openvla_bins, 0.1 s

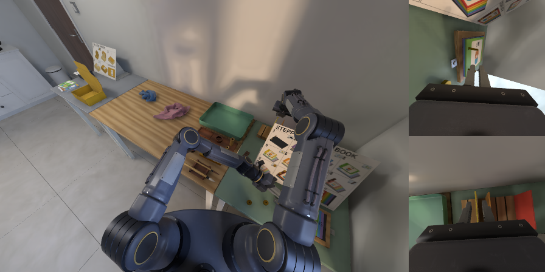R 479 -133 858, 29 23 93, 83 42 -36, 24. L 362 283 655, 77 64 -5, 31 -44 -84, 9. Base. Head 4 50. Camera 1519, 0 -64 -77

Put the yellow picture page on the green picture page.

128 130 131 128 128 128 56 128 128 128 128 128 128 22 128 128 128 128 128
